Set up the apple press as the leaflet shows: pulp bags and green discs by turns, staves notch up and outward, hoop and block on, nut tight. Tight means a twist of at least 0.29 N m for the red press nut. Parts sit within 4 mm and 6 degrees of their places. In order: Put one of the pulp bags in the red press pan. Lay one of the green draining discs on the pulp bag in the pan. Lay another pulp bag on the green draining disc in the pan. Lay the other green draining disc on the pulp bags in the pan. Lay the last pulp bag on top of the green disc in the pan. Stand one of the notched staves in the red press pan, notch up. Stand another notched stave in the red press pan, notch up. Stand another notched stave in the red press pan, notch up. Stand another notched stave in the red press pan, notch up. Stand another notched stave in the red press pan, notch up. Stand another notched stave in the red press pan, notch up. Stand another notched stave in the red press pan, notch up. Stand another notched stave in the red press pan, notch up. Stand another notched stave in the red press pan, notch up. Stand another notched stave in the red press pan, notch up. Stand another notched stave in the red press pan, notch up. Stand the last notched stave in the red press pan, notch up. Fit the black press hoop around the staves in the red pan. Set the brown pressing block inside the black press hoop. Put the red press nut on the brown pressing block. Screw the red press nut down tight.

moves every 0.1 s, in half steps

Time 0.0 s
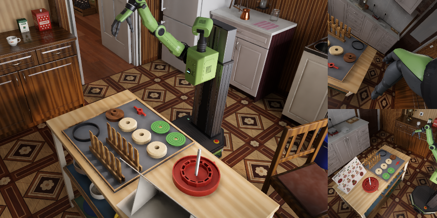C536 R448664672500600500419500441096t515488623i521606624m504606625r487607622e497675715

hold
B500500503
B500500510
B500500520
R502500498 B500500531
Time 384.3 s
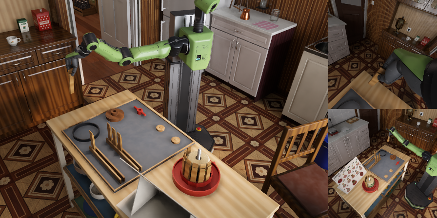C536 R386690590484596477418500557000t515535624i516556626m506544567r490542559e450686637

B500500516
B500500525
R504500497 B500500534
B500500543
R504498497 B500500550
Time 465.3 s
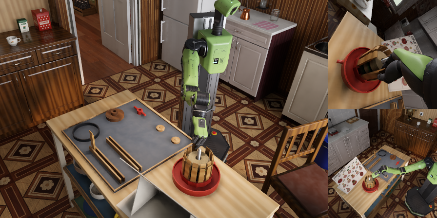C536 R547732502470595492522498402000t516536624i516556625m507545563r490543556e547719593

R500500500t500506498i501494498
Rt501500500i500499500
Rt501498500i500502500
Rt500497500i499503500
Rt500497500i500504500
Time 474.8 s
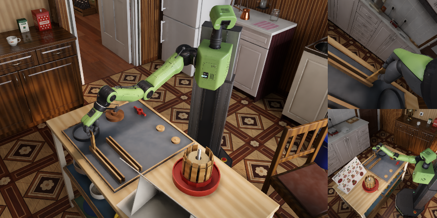C536 R421735522493600503424497435000t515536624i516556626m506545563r490543556e482715593

R500460500500498500500
R500456500
R500464500
R500476500
R500490500500500500500
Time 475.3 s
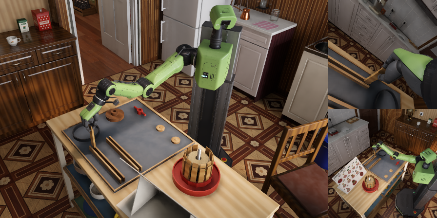C536 R421727522493600503425497434000t515536624i516556626m506545563r490543556e482710591

hold
hold
R499492515498508500500
R499484533494514501500
R500476551492522502500
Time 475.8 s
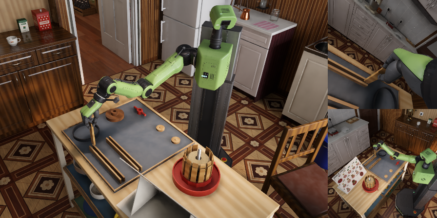C536 R421725526492600500421494439000t515536624i516556626m506545563r490543556e481712593

R503472563490526502500
R510470567488528502500
R516472568488528502500t503512496m500500499r500501500
R524474568488526502500
R528476566491524504500
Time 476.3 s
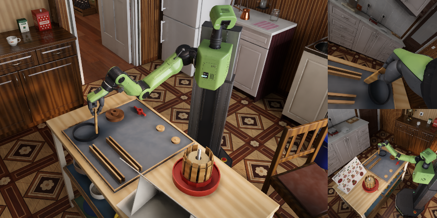C536 R425717543488599492409486461000t516536624i516556626m506545563r490543556e477723604

R526482556493518504500
R521488541495514503500
R513494522
hold
hold
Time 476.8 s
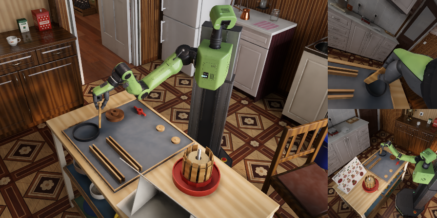C536 R428715550486598489406483469000t516536624i516556626m506545563r490543556e475726610

hold
hold
B498500505
B493500515
B488500527
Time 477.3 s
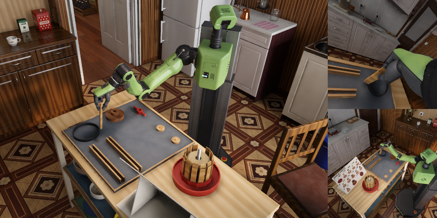C536 R430715549486598489407483468000t516536624i516556626m506545563r490543556e476726609

R504498501 B484499537
R504498499 B480499547
R504500497500500500500 B475499556
B472498563
B469498570
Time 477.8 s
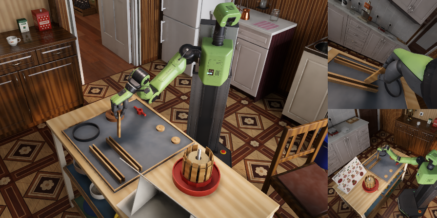C536 R458715531489598486416483449000t516536624i516556626m506545563r490543556e489726601

R502498500 B467498575
B465498578
B464497582
B464497583
B464497581
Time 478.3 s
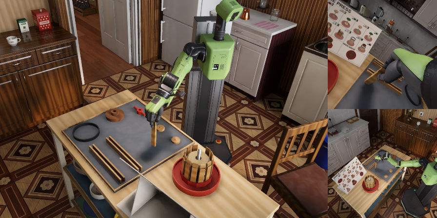C536 R502715517493598484434483427000t516536624i516556626m506545563r490543556e511726593

R500500500500500500500 B465497578
R500500500 B466497576
Rt500512496 B469498570
B472498563
B476498555
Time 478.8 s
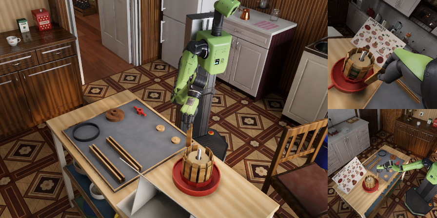C536 R543715516498598482455483412000t516536624i516556626m506545563r490543556e533726592

R500500498 B479499547
B483499537
R498500500 B488499527
R498500500 B493499517
R498502498
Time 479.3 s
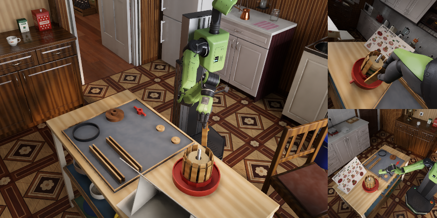C536 R559715519500598482464483408000t516536624i516556626m506545563r490543556e542726593

hold
hold
hold
hold
R500500500500500500500 B500500500
R500500500
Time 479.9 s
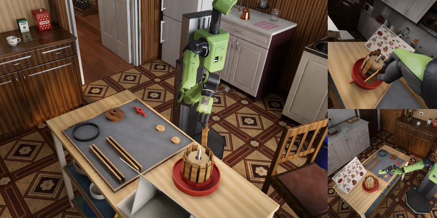C536 R558715519499598482464483408000t516536624i516556626m506545563r490543556e542726593

hold
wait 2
R494508481498502498500
R486520460496502499500
R479532449494504499500
R480540451494504499500
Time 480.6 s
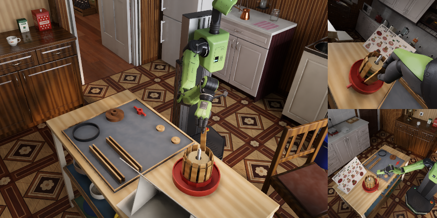C536 R556719512500598480463482409000t516536624i516556626m506545563r490543556e541726593

R486542464
R494538479
R498526490
R499518496498500500500
R500508498
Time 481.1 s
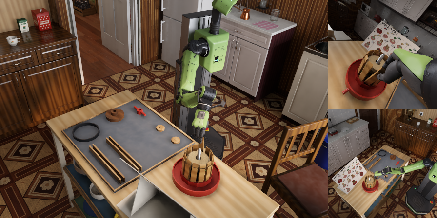C536 R554728507500598478462480410000t516536624i516556626m506545563r490543556e540729595

hold
R500498500
hold
Rt500511497i502487495
hold
hold
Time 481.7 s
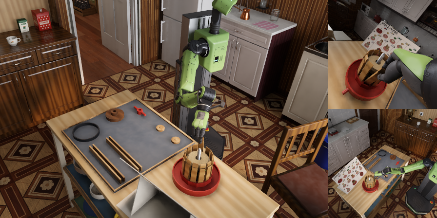C536 R553728506500598478462480410000t515536625i516556626m506545563r490543556e540729595

R500506500
R500512500
R496510503500502500500
R495504503
R493500506
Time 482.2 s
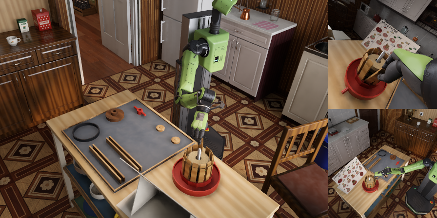C536 R553730507499598478461479410000t515536625i516556625m506545563r490543556e539730596

R495500507500500502500
R497504505
R500506502
R505504495504500499500
R508502488506498499500
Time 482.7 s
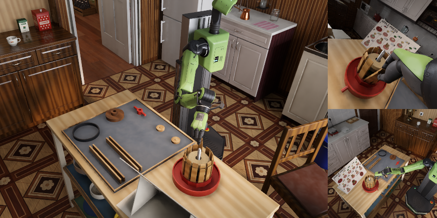C536 R553730507499598480461481410000t515536625i516555625m506545563r490543556e539730596

R509504484508498498500
R507506484510498498500
R503508487510500498500
R501512487510498500500
R501512487510498500500
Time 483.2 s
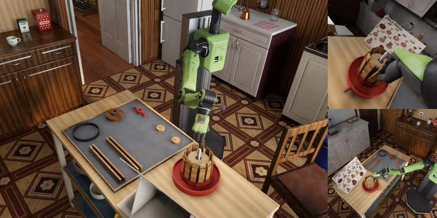C536 R554731504500599488463489408000t514535625i516555625m506545563r490543556e543725593

R503508487510498498500i502489496
R502504491508498498500
R503504493
R501504496502500500500t503513496
R500504498502500500500
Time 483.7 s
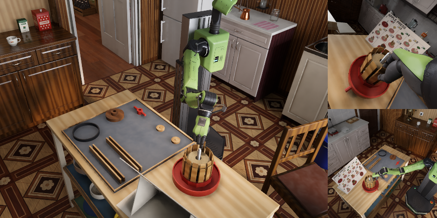C536 R555732502502600492463493407000t514535625i516555625m506545562r490543556e546722591

hold
hold
R500500500
R500496502
R501496504
R504498507
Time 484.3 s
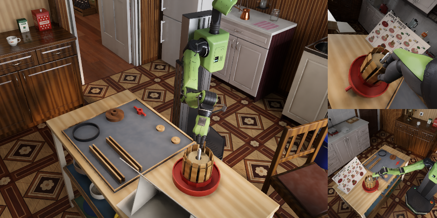C536 R555731502501600493463494407000t515535625i516555625m506545562r490543556e546722591

R503504505
R500508502
R500510498
R499510496
R499506496
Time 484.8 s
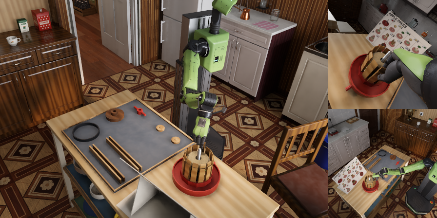C536 R555733503501600493463494407000t515535625i516555625m506545562r490543556e546723591

hold
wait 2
Rt502507498i501495498
Rt500501500i500499500
Rt500498500i500501500
Rt500497500i500502500
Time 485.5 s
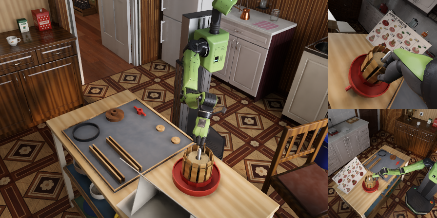C536 R555734502501600493463494407002t515534625i516557626m506545562r490543556e546723591

Rt500496500i500503500
Rt500494500i499507500m500500502r500499502
Rt500496500m500497504r500499505
Rt500499500m500498508r500499505
Rm500499504r500499505
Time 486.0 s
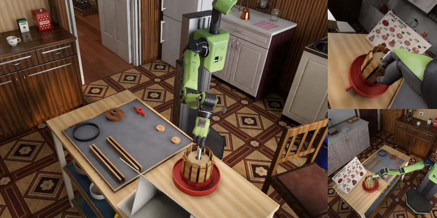C536 R555733502501600493463494407010t515528625i516563626m506543567r490542560e546723591

Rm500500503r500499504
R500488500m500500502r500498504
R500468500500498500500
R496448501t500500499m500500502r500499502
R487438499m500500502
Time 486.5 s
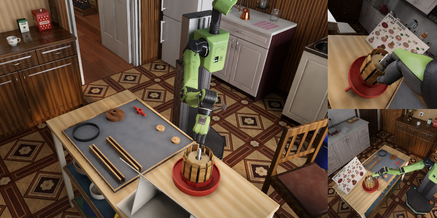C536 R555729502501600493464494407010t515529625i516564626m506543571r490540565e546720590

R475444497498502500500m500500502
R463464498496504503500m500500502
R465484499498506502500m500501502
hold
hold
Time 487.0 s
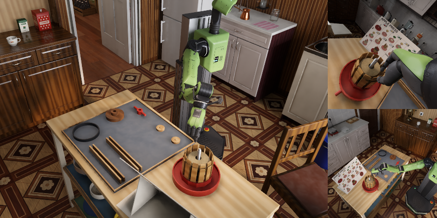C536 R547719502500600491461492408010t515529624i516564626m506543573r490540566e543715588

R502500500
hold
hold
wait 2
Rt500496501i499506501m500500504r500500501
Rt500483503i500520502m499502520r500499513
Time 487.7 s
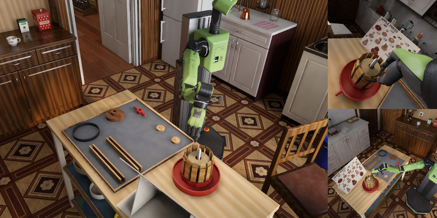C536 R548719502500600491461492408014t515527625i515568626m506543577r490540567e543715588

Rt500469501i501532500m497522542r499507537
Rt500465498i504530498m497555545r498544553
Rt500474496i506522496m498553529r498561541
Rt500487497m500539509r499552517
Rm501518500r500530500
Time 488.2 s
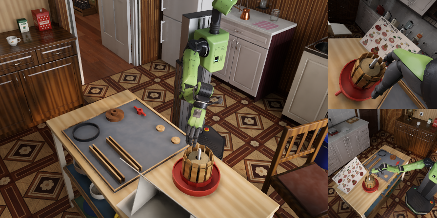C536 R548719502500600491461492408096t515489623i521605624m503601626r488597623e543715588

Rr500513498
Rt500503501i500499501m500501499r500504499
R484502499498504500500t500513501i500486501m500490499r500490499
R461508498496510503500t500515501i500483501m500489499
R434518497493514506500t500512500i500487500m500488500r500489500
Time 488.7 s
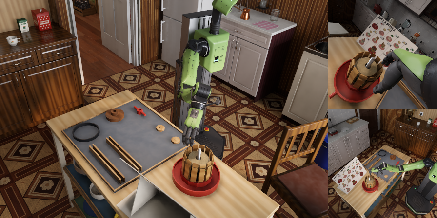C536 R542720501499599490457490410077t515501625i521590625m504596625r488595621e541715589

R418528497491518506500t500510500i500489500m500487501r500487500
R408536499491520508500t500513500i500487500m500487500r500487500
R408540501491520508500t500513500i500487500m500488500r500488500
R411544502489520508500t500511500i500488500m500488500r500488500
R411546504490518510500t500509500i500488500m500488500r500488500
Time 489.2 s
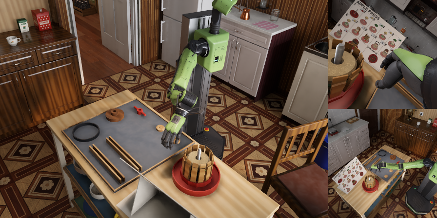C536 R519731501489598482443479420042t515518625i521573625m504577625r488576622e528720594

R412550508490516510500t500509500i500488500m500488500r500488500
R414552510490514510500t500510500i500495500m500488500r500489500
R416550509488512511500t500509500i500496500m500495500r500495500
R415548512488510511500t500504500m500496500r500496500
R423542514490508510500
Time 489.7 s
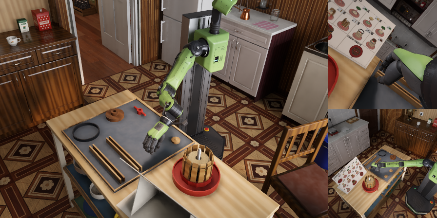C536 R495744503478594475437466430020t515529625i521563625m504564625r488564622e513725603

R439530513491506508500t501506498i500496499m500496499
R463516508493504506500t500502500i500499500m500499500
R485506505i500501500
hold
Rt500499500i500501500
hold
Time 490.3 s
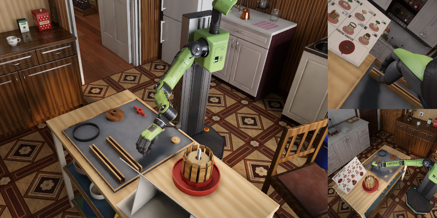C536 R489747504474592472437462433017t515531625i521563625m504563625r488563622e507726607

B498500495
B493500482
R498500500 B486500464
R495498503 B480501448
B475501437
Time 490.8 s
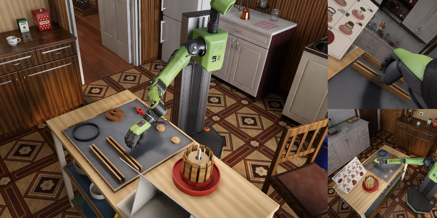C536 R469747517472592474431462438017t515531624i521563625m504563625r488563622e497725619

R496498503500500500500 B473502431
B473502432
B475502438
B479501450
R504500499 B486501464
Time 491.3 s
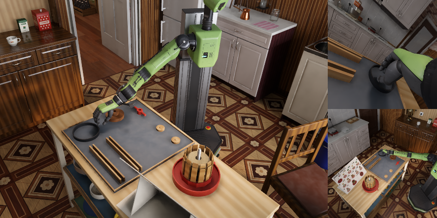C536 R423747561467592481419462456017t515531624i521563625m504563625r488563622e474725652

R505500497 B493500482
R505500495
R505500495
hold
hold
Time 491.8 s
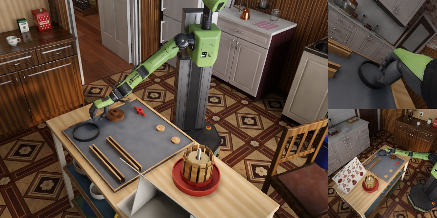C536 R419747566466592483418462458017t515531624i521563625m504563625r488563622e472726657

hold
hold
R500500500500500500500
hold
hold
hold
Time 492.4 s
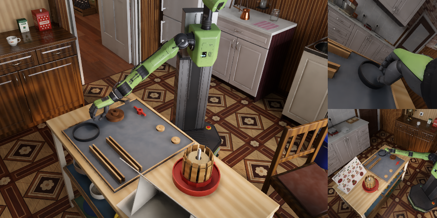C536 R419747567466592482418462458017t515531624i521563625m504563625r488563622e472726657

hold
R502502500
R504520499500498500500
R506540499502496500500
R504550501502494500500
R500546502500494500500
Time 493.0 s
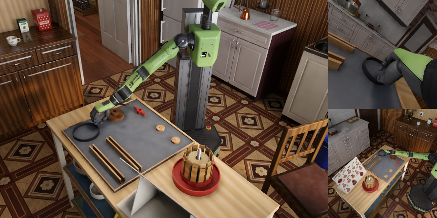C536 R420755567467593482419462455017t515531624i521563625m504563625r488563622e473728658

R498544502500496500500
R498542502500496500500
R500536502500494500500
R500528502
R500518502t500503500i500496500m500496500r500496500
